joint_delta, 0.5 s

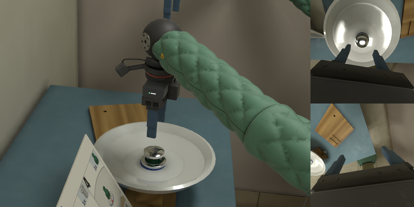R joints 117 33 -92 104 -65 97 -108, 686 -47 313, 0 0 -100, 0 -100 0, 110. L joints 133 74 -118 121 106 -96 45, 600 430 196, 0 -1 -100, 0 -100 1, 67. Torso joints 486. Camera 382 1385 765, 20 -86 -47, -96 -26 6

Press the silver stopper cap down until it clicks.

R500500500499500500500500 L516494503492515486499500
